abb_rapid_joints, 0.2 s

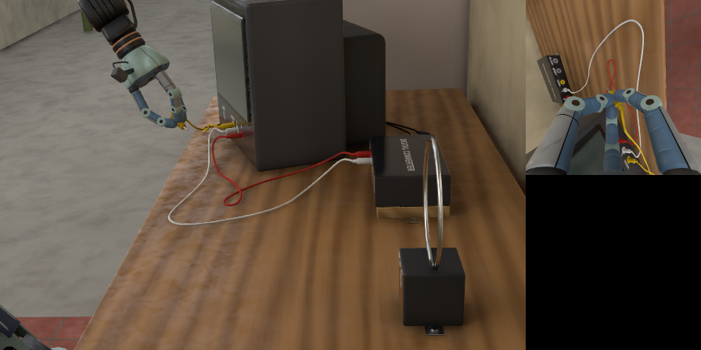R joints -33 13 131 -80 33 -31, 407 134 157, 51 -22 -83, -56 64 -52, 4, tips 0 -7 144, 11 3 146, -11 3 146. Torso joints 252. Base. Camera 689 -1273 569, -8 93 -35, 100 7 -6
MoveAbsJ [-32.6,13.0,131.5,-80.3,32.5,-31.3], vmax, fine, tool0;
g_MoveTo 3.8;
Set_thumb [0.0,-6.8,143.6];
Set_index [10.8,2.7,145.7];
Set_middle [-11.2,3.1,145.6];
Set_torso [252.4];
Set_base [0.0,0.0,0.0];

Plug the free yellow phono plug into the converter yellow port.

MoveAbsJ [-32.7,13.1,131.4,-80.2,32.7,-31.4], vmax, fine, tool0;
g_MoveTo 0.0;
Set_thumb [0.0,-4.7,142.2];
Set_index [0.4,0.1,140.7];
Set_middle [-0.8,0.2,140.7];
Set_base [3.4,-32.7,0.1];
